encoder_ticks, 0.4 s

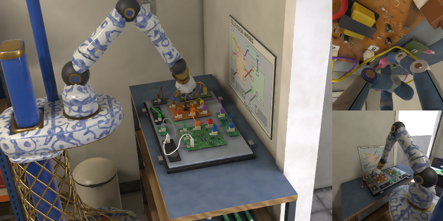R joints 5 38 5 114 70 25 -162, 556 103 61, 30 44 -84, -17 90 41, 19, tips 0 28 102, 12 2 148, -11 3 149. Torso joints 590. Base. Camera 107 -1742 1053, 15 86 -49, 98 -21 -6
2108,2482,2105,3347,2847,2337,203,19,0,28,102,12,2,148,-11,3,149,590,0,0,2048

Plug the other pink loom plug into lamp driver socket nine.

2106,2485,2132,3361,2898,2295,189,4,0,28,102,0,-1,143,0,1,144,590,0,0,2048
